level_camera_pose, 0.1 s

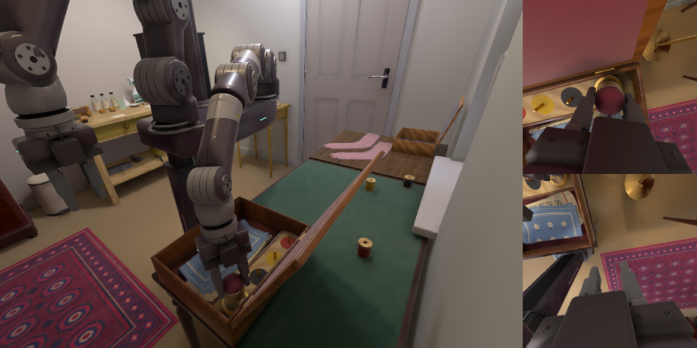R -332 217 355, 0 100 1, -61 0 -80, 34. L -85 427 324, 8 98 -15, -89 0 -47, 45. Base. Camera 1269, -3 47 88, 100 6 0
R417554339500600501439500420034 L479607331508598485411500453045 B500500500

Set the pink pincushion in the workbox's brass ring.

L478609331508598485411500453035
